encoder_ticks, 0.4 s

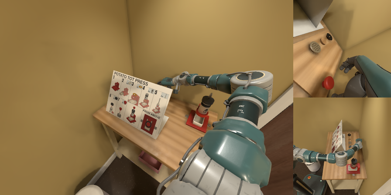R joints -9 98 -17 75 -26 22 97, 516 -620 87, 32 -24 -92, 91 34 23, 63, tips 15 8 124, 24 86 126, 6 86 125, -10 40 66, -21 39 60. Torso joints 631. Base. Camera 115 -65 563, 56 -52 -64, -68 -73 0
1941,3164,1852,2898,1756,2294,3156,63,15,8,124,24,86,126,6,86,125,-10,40,66,-21,39,60,631,0,0,2048

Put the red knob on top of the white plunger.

1881,3140,1936,2874,1715,2317,3163,63,15,8,124,24,86,126,6,85,125,-10,40,66,-21,39,60,631,0,0,2048
